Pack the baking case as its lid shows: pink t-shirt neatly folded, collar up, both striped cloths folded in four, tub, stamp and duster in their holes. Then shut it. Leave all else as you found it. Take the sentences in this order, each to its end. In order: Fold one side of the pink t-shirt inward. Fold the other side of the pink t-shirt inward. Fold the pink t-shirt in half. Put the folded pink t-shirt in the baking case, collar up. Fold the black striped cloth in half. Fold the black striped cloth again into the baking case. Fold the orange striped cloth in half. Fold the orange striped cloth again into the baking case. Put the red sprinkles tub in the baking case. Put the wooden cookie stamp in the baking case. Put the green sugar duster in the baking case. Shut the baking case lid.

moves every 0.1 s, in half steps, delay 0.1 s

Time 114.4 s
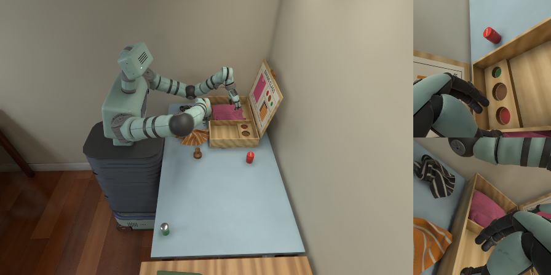C544 R504714504500600500533500594035t513516605i518563605m504563606e479643416 L546714542505597524440484579035t512484604i518437605m504437605e479711573

L497496530 B500485500
L495496529 B500485500
L497496530 B500484500
L497496533 B500484500
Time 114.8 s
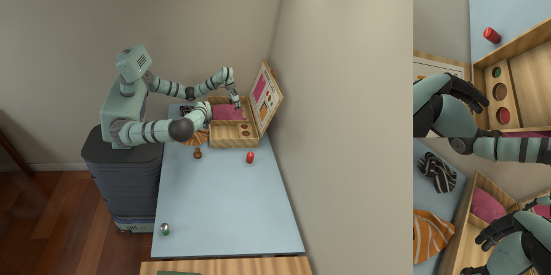C544 R505714497500600500533500594035t513516605i518563605m504563606e479643409 L546713542505597524440484579035t512484604i518437605m504437605e478711569

L496496532 B500484500
L496498532 B500483500
L497498533 B501483500
L497496530 B501483500
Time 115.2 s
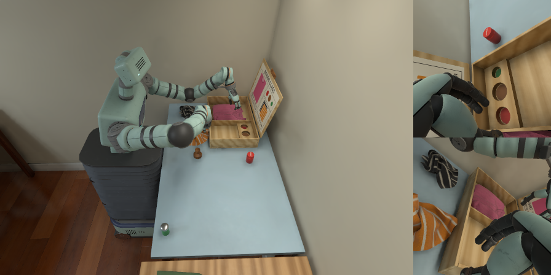C544 R505714490500600500533500594035t513516605i518563605m504563606e479643402 L546714542505597524440484579035t512484604i518437605m504437605e477711566

L497496533 B500483500
L496496535 B500483500
L494494534e500500507 B500483500
L497496533 B500483500
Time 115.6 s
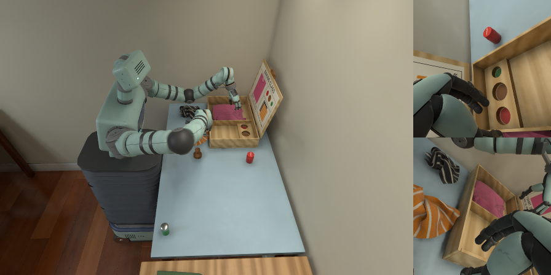C544 R505714482500600500533500594035t513516605i518563605m504563606e480643394 L546714542505597524440484579035t512484604i518437605m504437605e476711563

L497498533 B500483500
L496496532 B500483500
L496496532 B500484500
L496496532 B500484500
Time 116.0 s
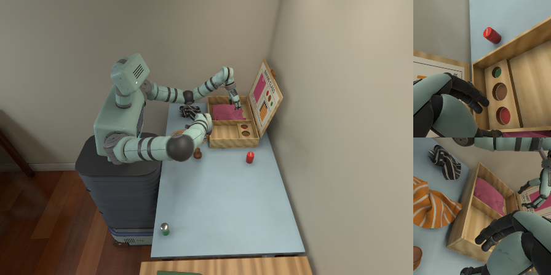C544 R505714475500600500533500594035t513516605i518563605m504563606e480643387 L546714542505597524440484579035t512484604i518437605m504437605e475711558

L496496532 B500484500
L497496530 B500484501
L497496530 B500484500
L497496530 B501485500
